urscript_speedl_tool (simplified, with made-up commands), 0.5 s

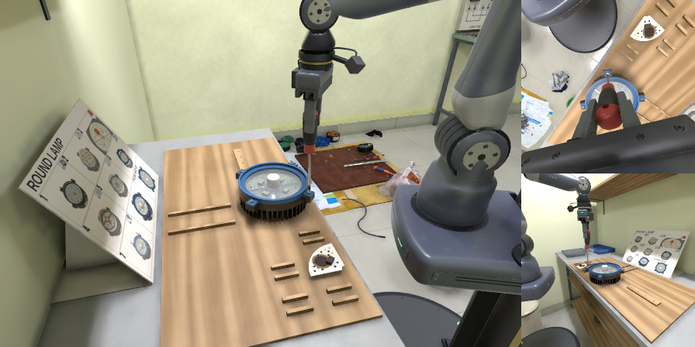R 104 295 678, 0 100 0, -40 -1 -92, 31. Camera 545, -1 52 85, 100 2 0

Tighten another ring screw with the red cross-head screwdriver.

speedl(in_tool([0.003, 0.005, 0.001, 0.00, 0.00, -2.11]), a=5)
rq_move(205)
